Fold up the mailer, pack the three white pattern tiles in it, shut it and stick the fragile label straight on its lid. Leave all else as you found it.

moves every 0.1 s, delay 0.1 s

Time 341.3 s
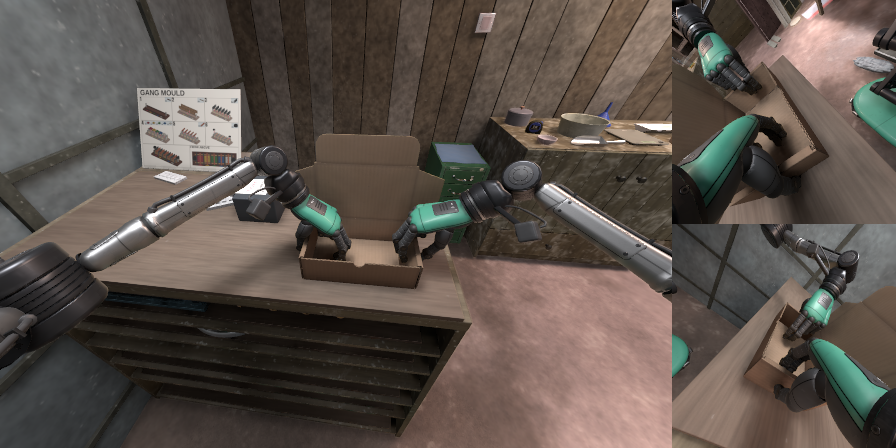C539 R536593337479598503403479512014t514535623i523564626m506565625r490542558l479541553e606564263 L489599344490599503402490514060t515489625i523409625m506418625r490460563l479460557e411561293 E506532

Lr500500501
R498500501500499502500t504523490i499487495m499488494r499501498l500501499 Ll500500501
Lr500500501
Rt504524489i498486495m500487494l500501499 Lt500501500m500498500
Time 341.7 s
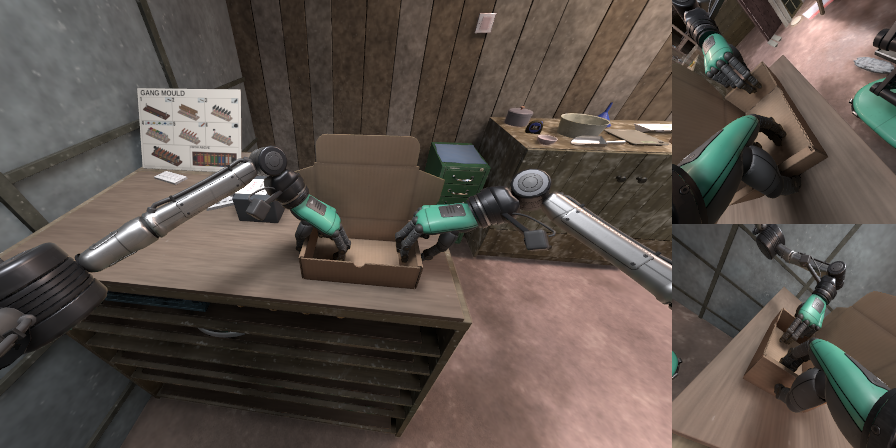C539 R536593337472596503405471512013t514536623i524564625m506565625r490543557l479541552e607566261 L489599344490599502401490513060t515489625i522409625m506418625r490459564l478461558e411561293 E506532

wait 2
R498501500 Lt500502500i502508501m500498500r500501501l501500501
R498503500500500501500 Li502509501
R499507500 Lt500501500i502511501m500498500r500500501
R499510500500499501500 Li502511501
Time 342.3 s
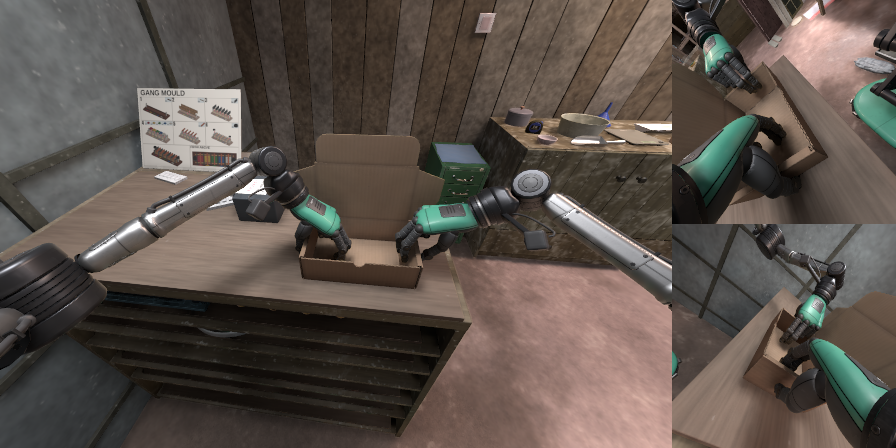C539 R536593337471596504405471512013t515536622i524564625m507565625r490543556l478542551e607566261 L489599344490600502401490513062t515490625i522409625m506417625r490460566l479461559e411561293 E506532

R499513500 Li502512501
R498515500499500499500t504522491i497485495l500500499 Li503513501
R497516500498500495500 Li503514501m500498501
R497517500498499492500 Li503515501
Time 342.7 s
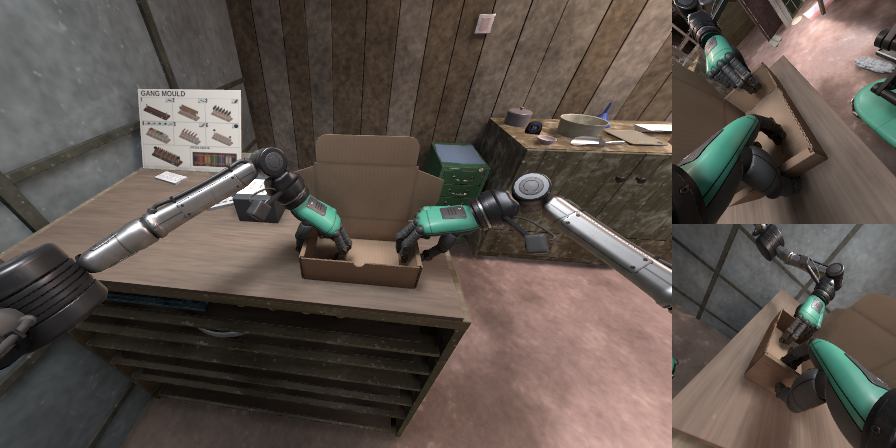C539 R536594337470595505406469512013t515537622i524565625m507566625r490543556l478542551e607567261 L489599344490600502401490513062t515491625i521411625m506416625r490460566l479461559e411561293 E506532

R496518501497499490500 Li503516501
R496519501497499490500
R497520501497500490500 Li504517500
R498522501497500491500
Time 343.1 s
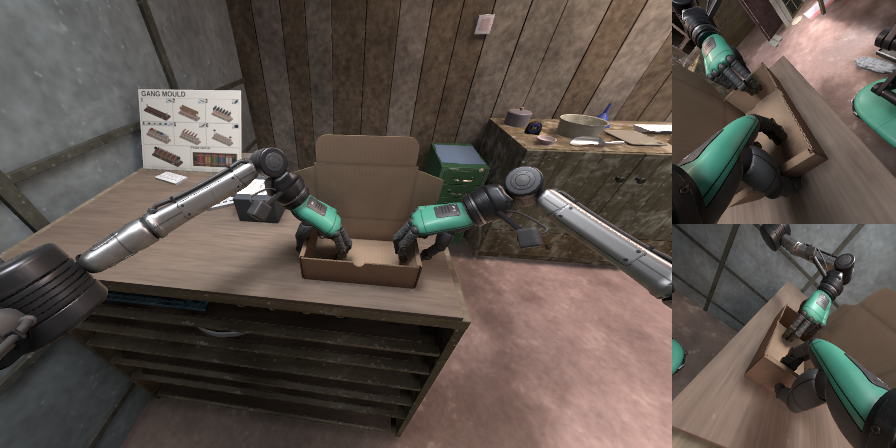C539 R536594338479598504403479512013t514536622i523565625m507565624r490543556l478542551e606565263 L489599345490600502401490513061t515491625i523414625m506416625r490460566l479461559e411561294 E506532

R499523500497500493500
R499524500497500494500
R500524500497499495500 Li500506500
R500524501 Li500504500m502499501
